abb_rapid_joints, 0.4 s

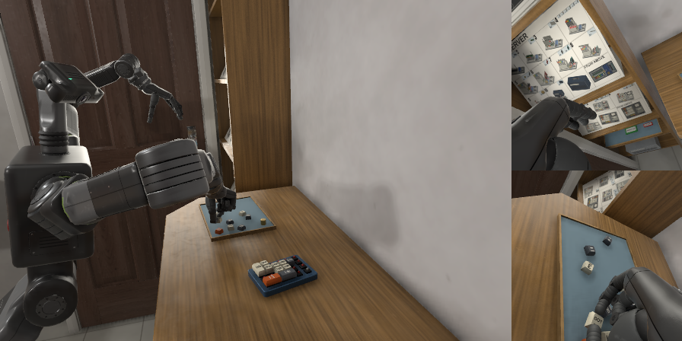R joints 133 54 -125 128 84 -40 30, 430 -134 34, 0 0 -100, 69 72 0, 5, tips 18 32 107, 18 60 108, 7 44 65, -9 41 58, -21 41 52. L joints 5 128 43 109 115 -78 42, 407 274 310, 0 0 -100, -100 0 0, 96, tips 15 12 123, 21 -106 124, 4 -106 125, -13 -107 122, -28 -104 102. Torso joints 190. Base. Camera 118 -959 451, 46 84 -29, 87 -49 -5
T_ROB_R: MoveAbsJ [133.2,54.0,-124.7,127.7,84.0,-40.2,30.3], vmax, fine, tool0;
T_ROB_R: g_MoveTo 5.0;
T_ROB_R: Set_thumb [17.8,32.0,106.8];
T_ROB_R: Set_index [18.3,60.2,108.4];
T_ROB_R: Set_middle [6.6,43.8,64.8];
T_ROB_R: Set_ring [-9.4,40.9,57.5];
T_ROB_R: Set_little [-21.3,40.7,52.1];
T_ROB_L: MoveAbsJ [5.3,127.6,42.8,109.4,115.3,-77.5,42.2], vmax, fine, tool0;
T_ROB_L: g_MoveTo 96.0;
T_ROB_L: Set_thumb [15.0,12.0,123.1];
T_ROB_L: Set_index [21.1,-105.6,124.2];
T_ROB_L: Set_middle [4.0,-106.2,125.3];
T_ROB_L: Set_ring [-12.6,-106.9,121.5];
T_ROB_L: Set_little [-28.2,-104.4,102.2];
Set_torso [189.7];
Set_base [0.0,0.0,0.0];

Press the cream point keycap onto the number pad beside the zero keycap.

T_ROB_R: MoveAbsJ [137.6,71.2,-122.1,130.9,84.0,-53.2,31.2], vmax, fine, tool0;
T_ROB_R: g_MoveTo 0.0;
T_ROB_R: Set_thumb [18.8,42.7,101.5];
T_ROB_R: Set_index [20.2,50.1,103.1];
T_ROB_R: Set_middle [6.6,45.5,62.5];
T_ROB_R: Set_ring [-10.4,41.7,56.8];
T_ROB_R: Set_little [-21.5,42.0,51.2];
T_ROB_L: MoveAbsJ [5.2,127.5,42.7,109.5,115.2,-77.4,42.2], vmax, fine, tool0;
Set_torso [190.5];
Set_base [-0.2,-0.1,0.0];
